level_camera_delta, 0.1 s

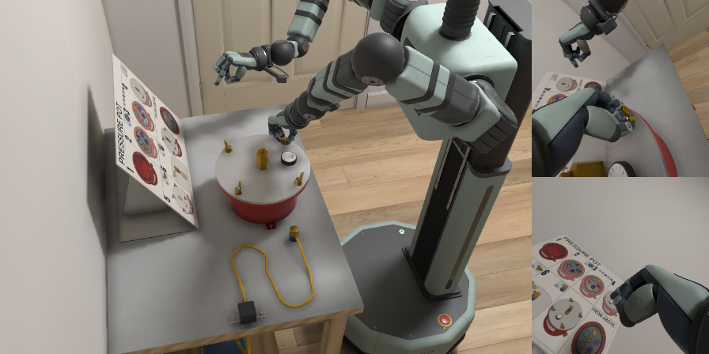R -128 901 1203, -69 57 -45, -57 -81 -16, 0, tips 18 37 68, 14 40 105, 5 36 63, -9 34 56. L 45 971 1056, 0 100 0, 70 0 -72, 11, tips 14 -28 103, 19 -56 105, 5 -49 103, -8 -34 53. Base. Camera 1101, 0 73 69, 100 0 0

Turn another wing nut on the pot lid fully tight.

R500500501t500500501i500500500m500500500r500500500 L502500502501519500489t503468482i498521491m499511494r500500498 B500500500
